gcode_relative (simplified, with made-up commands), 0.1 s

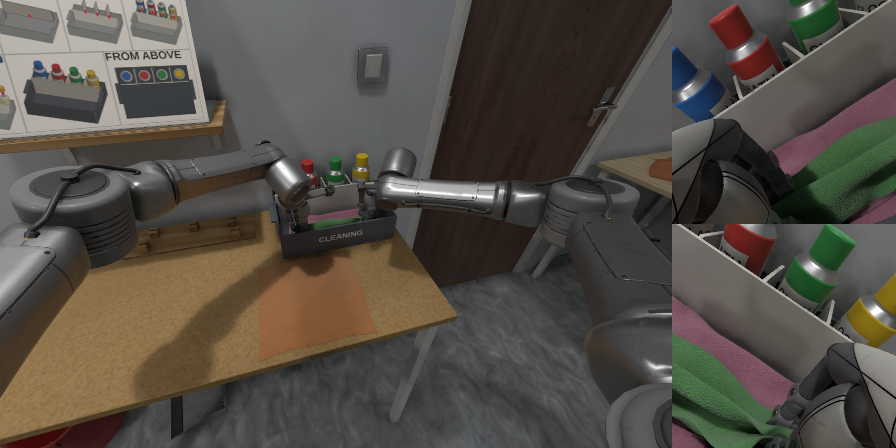R 759 -284 47, -5 6 -100, 100 1 -5, 2, tips 17 40 135, 25 59 137, 7 59 136, -11 58 131. L 752 -91 49, -6 -7 -100, -100 -1 6, 8, tips 17 -39 134, 25 -62 135, 6 -63 135, -11 -63 131. Base. Head -15 38. Camera 140 -24 546, 76 -20 -62, -26 -97 0

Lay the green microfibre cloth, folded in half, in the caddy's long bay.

T1 G91 G1 X0.0 Y0.0 Z0.0 A0.0 B0.0 C0.0 S4.7
T1 M100 (thumb) -0.9 -3.2 0.9
T1 M100 (index) 0.6 5.6 -0.9
T1 M100 (middle) -0.2 4.3 0.1
T1 M100 (ring) 0.0 3.4 0.1
T2 G91 G1 X0.5 Y0.0 Z0.2 A0.0 B0.0 C0.0 S17.0
T2 M100 (thumb) -0.5 2.6 -0.2
T2 M100 (index) -0.2 -3.2 0.2
T2 M100 (middle) -0.3 -2.0 -0.4
T2 M100 (ring) 0.0 -3.3 0.0
